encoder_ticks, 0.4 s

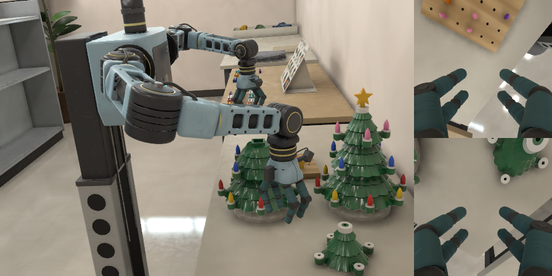R joints 81 68 -99 110 -99 75 -87, 429 -296 906, 0 0 -100, 66 -75 0, 45, tips 19 -31 131, 19 30 131, -19 30 130, -19 -31 131. L joints 87 94 -97 129 -96 82 -115, 342 364 966, 0 0 -100, -86 -51 0, 45, tips 19 31 131, 19 -31 131, -19 -30 131, -19 30 131. Torso joints 746. Base. Camera 388 -1173 1406, -13 93 -33, 99 11 -9
2971,2817,923,3301,919,2905,1058,45,19,-31,131,19,30,131,-19,30,130,-19,-31,131,3043,3123,943,3513,953,2984,740,45,19,31,131,19,-31,131,-19,-30,131,-19,30,131,746,0,0,2048

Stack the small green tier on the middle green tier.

2960,2602,960,2949,976,2912,914,45,19,-31,131,19,30,131,-19,30,130,-19,-31,131,3043,3125,943,3515,953,2984,740,46,19,31,131,19,-31,131,-19,-30,131,-19,30,132,746,0,0,2048
